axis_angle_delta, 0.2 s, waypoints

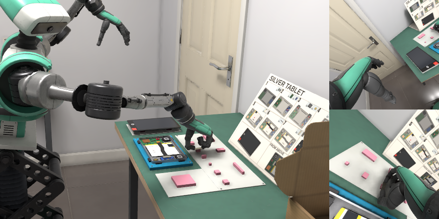R 623 -241 860, 0 -1 -100, 100 1 0, 13, tips 17 27 107, 18 65 108, 7 44 70, -10 41 62, -21 40 56. L 400 208 1167, 0 0 -100, -100 0 0, 96, tips 15 12 123, 21 -106 124, 4 -106 125, -13 -107 122, -28 -104 102. Base. Camera 83 -1512 1494, 29 90 -33, 96 -29 3

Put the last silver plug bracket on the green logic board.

right position: 0.0 0.0 0.1; gripper: 0.0; thumb: 0.0 0.3 -0.1; index: 0.1 -0.5 -0.2; middle: 0.0 0.0 -0.3; ring: 0.0 0.0 -0.3; little: 0.0 0.0 -0.1
left position: 0.0 0.0 0.0
base: 0.0 0.0 0.0
